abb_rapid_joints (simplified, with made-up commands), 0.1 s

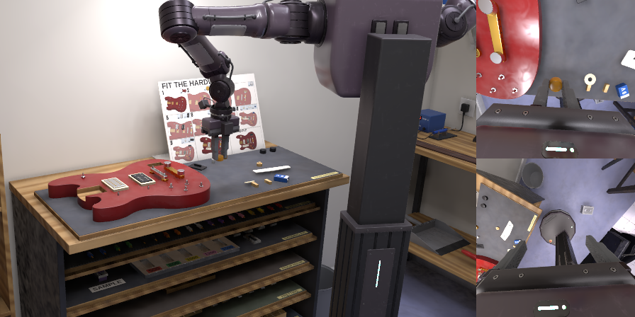R joints 157 53 -120 140 -77 44 -157, 304 -190 439, 0 1 -100, -51 -86 -1, 110. L joints 77 97 -114 128 -59 -20 -40, 249 369 124, 0 -1 -100, 42 -91 0, 23. Torso joints 914. Base. Camera -1466 696 714, 92 -21 -32, -20 -98 5
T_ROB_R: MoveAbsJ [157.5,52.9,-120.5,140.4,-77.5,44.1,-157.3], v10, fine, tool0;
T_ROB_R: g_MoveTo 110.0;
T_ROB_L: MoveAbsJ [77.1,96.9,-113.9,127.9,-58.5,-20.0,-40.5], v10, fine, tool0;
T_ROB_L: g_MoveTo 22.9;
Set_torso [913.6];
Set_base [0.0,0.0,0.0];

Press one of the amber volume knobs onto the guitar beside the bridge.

T_ROB_R: MoveAbsJ [157.4,52.8,-120.6,140.3,-77.4,44.0,-157.4], v10, fine, tool0;
T_ROB_L: MoveAbsJ [74.7,107.3,-112.9,125.6,-55.9,-16.9,-52.9], v500, fine, tool0;
T_ROB_L: g_MoveTo 0.0;
